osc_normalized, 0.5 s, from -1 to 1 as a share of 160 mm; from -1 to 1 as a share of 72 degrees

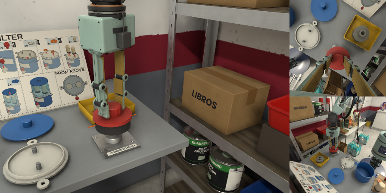R 600 -499 122, 0 0 -100, 41 -91 0, 51. Camera 46 -275 423, 78 -47 -42, -51 -86 1

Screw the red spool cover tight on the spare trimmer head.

[0.001, -0.003, -0.001, 0.002, 0.005, -0.190, 0.25]
